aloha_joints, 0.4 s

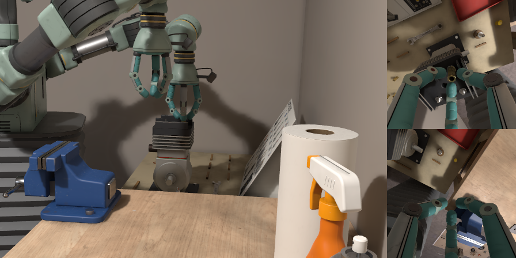R joints 130 45 -100 111 -98 120 -51, 399 -216 349, 0 0 -100, -25 -97 0, 16, tips 0 -16 147, 14 9 147, -14 8 146. L joints 112 8 -98 81 -103 107 -62, 506 -14 255, 1 0 -100, -16 -99 0, 21, tips 0 19 146, 16 -9 147, -16 -9 146. Torso joints 295. Base. Camera 314 -1334 494, 16 97 -21, 99 -16 3
[1.948, 0.147, -1.718, 1.420, -1.794, 1.868, -1.083, 0.15, 0.000, 0.019, 0.146, 0.016, -0.009, 0.147, -0.016, -0.009, 0.146, 2.267, 0.784, -1.746, 1.932, -1.718, 2.101, -0.888, 0.12, 0.000, -0.016, 0.147, 0.014, 0.009, 0.147, -0.014, 0.008, 0.146, 0.295, 0.000, 0.000, 0.000]

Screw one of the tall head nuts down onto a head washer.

[1.905, 0.147, -1.647, 1.417, -1.890, 1.950, -0.086, 0.15, 0.000, 0.018, 0.146, 0.016, -0.009, 0.146, -0.016, -0.009, 0.147, 2.268, 0.783, -1.746, 1.932, -1.717, 2.102, -0.889, 0.11, 0.000, -0.016, 0.147, 0.014, 0.009, 0.147, -0.014, 0.008, 0.146, 0.294, 0.000, 0.000, 0.000]
